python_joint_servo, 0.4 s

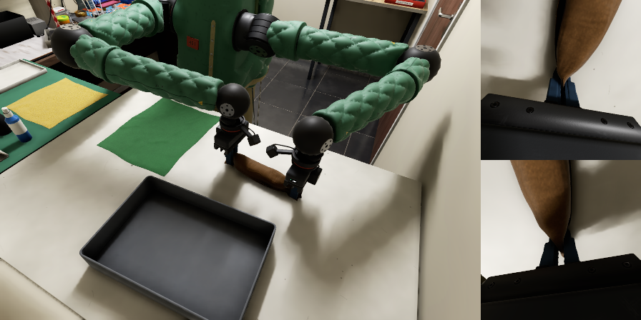R joints 98 -7 -94 91 97 -85 14, 580 365 814, 0 0 -100, 99 -11 0, 10. L joints -39 97 39 114 94 -88 -68, 614 582 813, 1 0 -100, -99 11 0, 4. Torso joints 444. Base. Camera 1094 620 1404, -64 -28 -72, -44 90 4
right.servo_j([1.705, -0.123, -1.632, 1.582, 1.694, -1.490, 0.239])
right.gripper.move(0.010)
left.servo_j([-0.675, 1.690, 0.681, 1.986, 1.643, -1.529, -1.191])
left.gripper.move(0.004)
torso.move(0.444)
base.move(0.000, 0.000, 0.000)

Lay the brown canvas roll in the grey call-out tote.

right.servo_j([1.704, -0.124, -1.633, 1.580, 1.694, -1.491, 0.238])
right.gripper.move(0.005)
left.servo_j([-0.676, 1.690, 0.681, 1.985, 1.643, -1.527, -1.191])
left.gripper.move(0.006)
